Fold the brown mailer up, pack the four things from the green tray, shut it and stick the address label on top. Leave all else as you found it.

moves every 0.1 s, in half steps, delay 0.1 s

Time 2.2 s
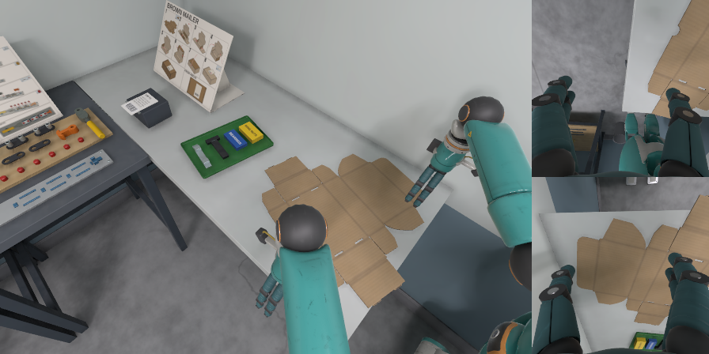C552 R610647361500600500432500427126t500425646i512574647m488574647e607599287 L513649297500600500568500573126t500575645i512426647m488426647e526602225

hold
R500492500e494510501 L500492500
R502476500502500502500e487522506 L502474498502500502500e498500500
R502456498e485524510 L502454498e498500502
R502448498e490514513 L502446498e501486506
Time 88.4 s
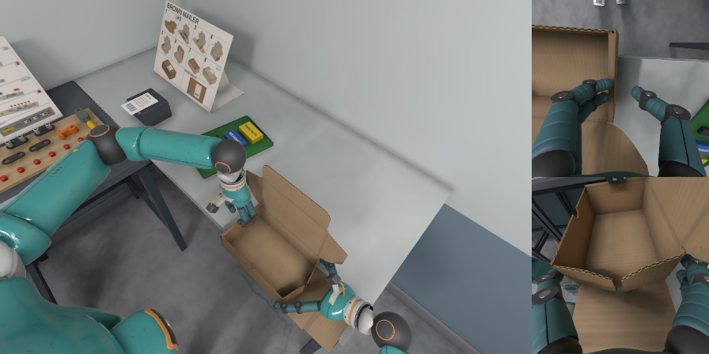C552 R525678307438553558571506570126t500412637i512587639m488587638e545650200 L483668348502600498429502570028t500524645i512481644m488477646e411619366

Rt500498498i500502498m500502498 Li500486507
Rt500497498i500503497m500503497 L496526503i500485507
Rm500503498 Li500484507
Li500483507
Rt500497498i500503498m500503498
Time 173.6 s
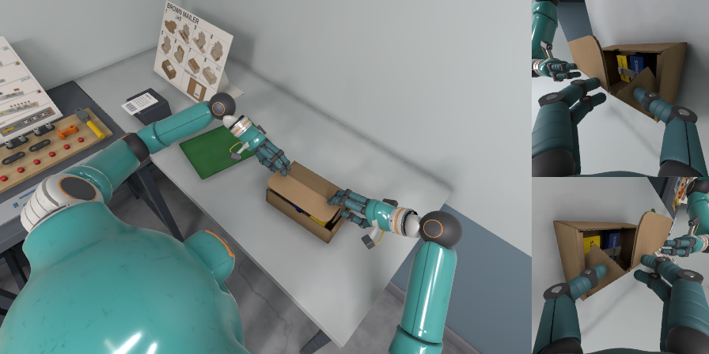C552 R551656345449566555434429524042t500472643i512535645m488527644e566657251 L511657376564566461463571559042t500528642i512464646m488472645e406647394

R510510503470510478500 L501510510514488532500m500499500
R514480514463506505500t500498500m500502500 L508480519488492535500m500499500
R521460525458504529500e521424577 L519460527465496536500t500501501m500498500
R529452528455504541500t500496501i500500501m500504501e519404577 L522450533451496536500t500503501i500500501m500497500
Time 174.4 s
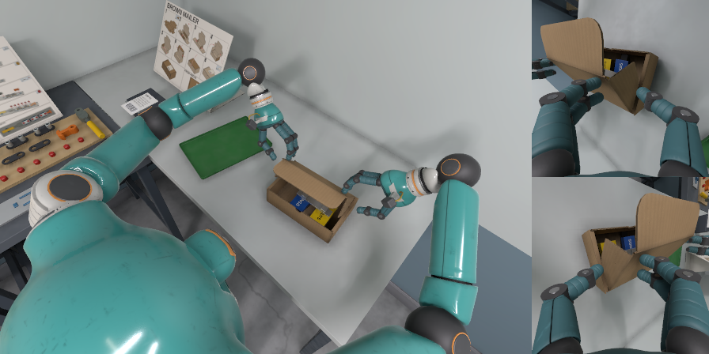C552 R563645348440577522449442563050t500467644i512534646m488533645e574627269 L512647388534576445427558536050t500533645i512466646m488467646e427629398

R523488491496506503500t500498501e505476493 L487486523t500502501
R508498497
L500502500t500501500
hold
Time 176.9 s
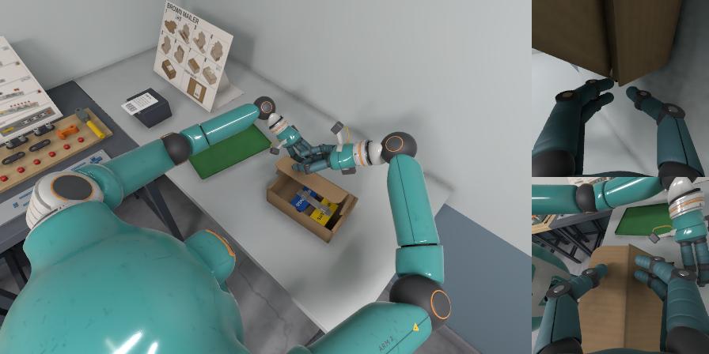C552 R526639370424557532552525582038t500473644i512529646m488528646e570629279 L539678400565564458457576549019t500518645i512483646m488483647e437648388

R479536477539500463500t500495501i500502500m500503500 L499500494
R482542480548500458500t500496500i500501500m500502500
R490546485552500458500t500499500i500499500m500500501
R495546491558498459500t500501500i500499500m500499500
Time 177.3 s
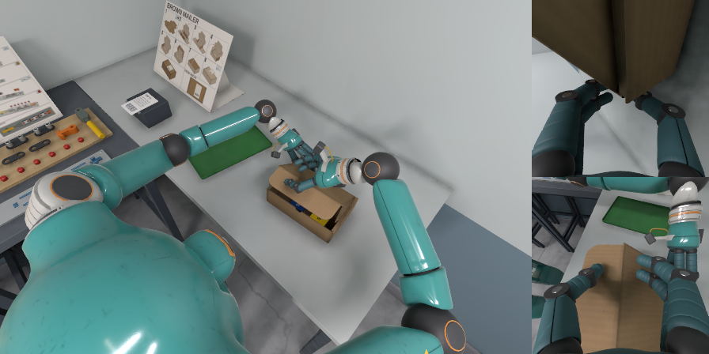C552 R522648366442563551554483583048t500466646i512531646m488531646e573635265 L539678399565564458457576549020t500519645i512482647m488482647e436647388

R500544496561496461500t500504500i500496500m500496500e500546434
R504538500556494469500t500505500i500497500e495546441
R506530503547494476500t500506500i500497500m500497500
R506522503534494482500t500504499
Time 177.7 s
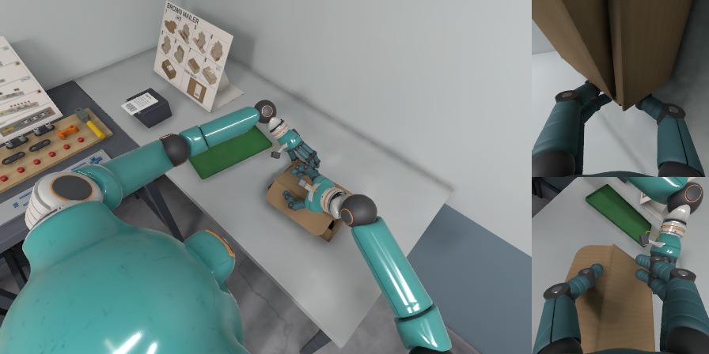C552 R522656365454549574540438567044t500467646i512528646m488528646e573645252 L539678399565564458457576549020t500519645i512482647m488482647e436647388

R506516503522496489500t500512497i500492498m500492498
Rt500521494i500485496m500485496
R504504502502500498500t500521494i500485496m500485496
Rt500497502i500506502m500506502
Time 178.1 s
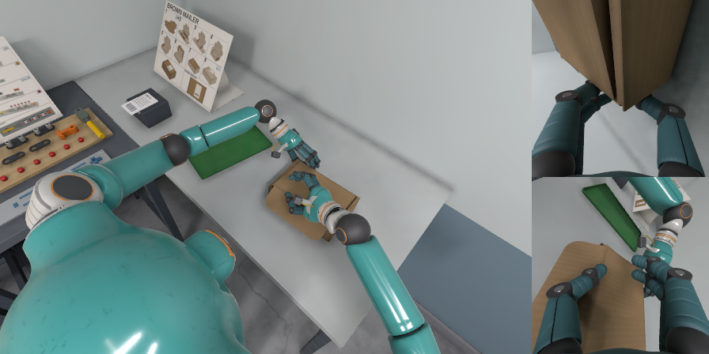C552 R521658365454542578534426559023t500478644i512518644m488518644e572648249 L539678399565564458457576549020t500519645i512482647m488482647e436647388

Rt500491503
Rt500488503
Rt500493502
Rt500495501 Li500498500
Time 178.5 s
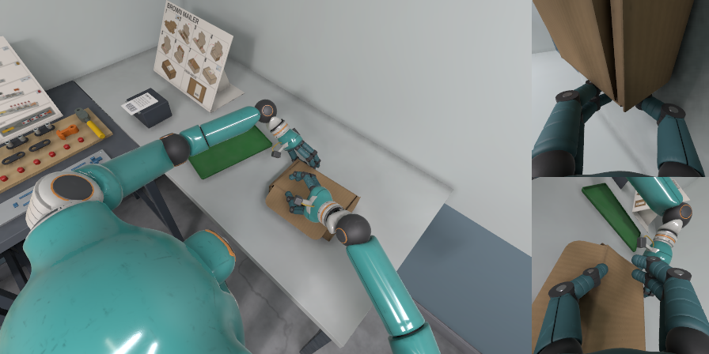C552 R522658366455542579533426558037t500471646i512525647m488526647e572648249 L539678399565564458457576548019t500519645i512483647m488482647e436647388

hold
Rt500498500
R496502498487502508500t500500499 L502502498502502500500
R491504491461504521500t500501500 L506502501502504500500
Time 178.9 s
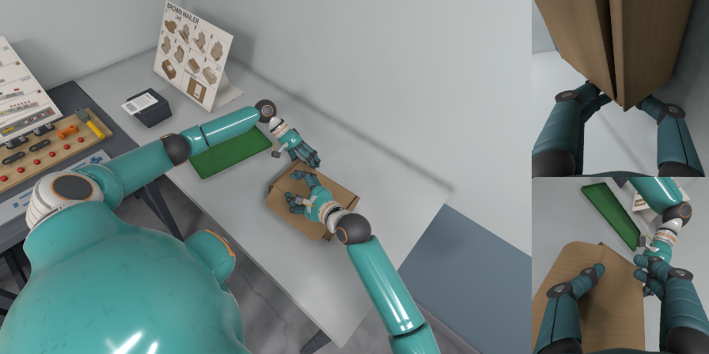C552 R522658366455543578534427559040t500469646i512526647m488526647e572647250 L539678399565564458457576549020t500519645i512482646m488482647e437647388

R485504488442506529500t500504499i500498499m500498499 L506500503500504498500
R486504486438506530500t500509498i500494499m500494499 L504500502
R487504488451506524500t500507498i500495499m500495499 L502502502500500500500
R489502491472504513500t500502500i500499500m500499500 Li500501500
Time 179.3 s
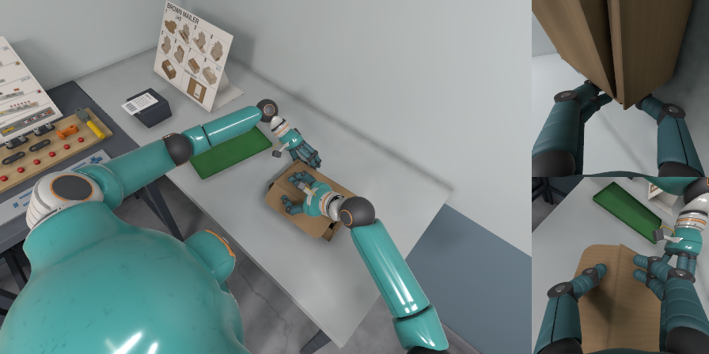C552 R519660362447561559549465580031t500476645i512523646m488523646e573640259 L540679399564563457458576550020t500519645i512481646m488482647e438646388

R493502491491502505500t500493501i500506500m500505500
R495504493500502500500t500492501i500508500m500506500
R497502496504502497500t500491501i500509501m500508501
R497502496506502497500m500507500
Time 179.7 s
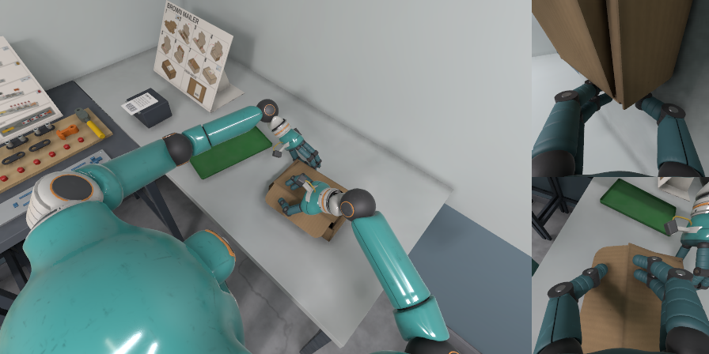C552 R518660361447563556552472581040t500471645i512528646m488528646e573640259 L540679399564564457458576550020t500519645i512482646m488482647e439646388

R496502498508504497500t500494500i500507500m500509500
R498504498511504495500m500507500
R502506500522500487500i500503500m500506500
R507512505539498477500m500503500
